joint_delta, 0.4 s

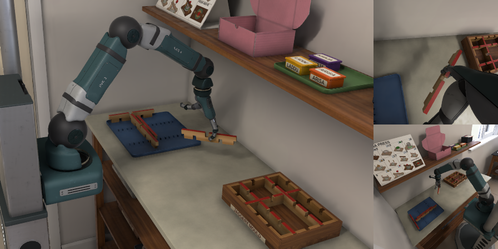R joints -11 30 93 55 67, 572 136 158, -31 51 -81, 46 -66 -59, 96, tips 15 -36 106, 24 129 107, 2 130 108. Torso joints 616. Base. Camera -215 -1279 908, 42 80 -42, 89 -45 5

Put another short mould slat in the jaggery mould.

R645503498509160500t500500500i485503495m515494502
